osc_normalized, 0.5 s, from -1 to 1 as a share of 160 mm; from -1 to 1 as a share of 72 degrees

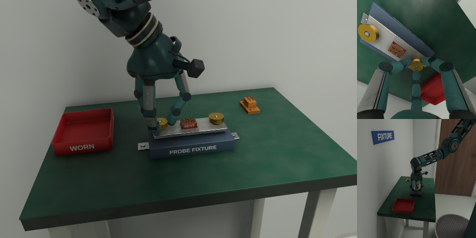R 333 351 57, 0 0 -100, -63 78 0, 25, tips 0 -21 154, 19 11 154, -17 10 153. Base. Camera -102 129 326, 81 34 -48, 37 -93 -4

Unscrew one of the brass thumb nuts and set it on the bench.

[-0.001, -0.004, 0.001, 0.002, 0.005, 0.789, 0.90, 0.000, 0.089, -0.081, -0.136, -0.082, -0.130, 0.137, -0.083, -0.132, 0.000, 0.000, 0.000]
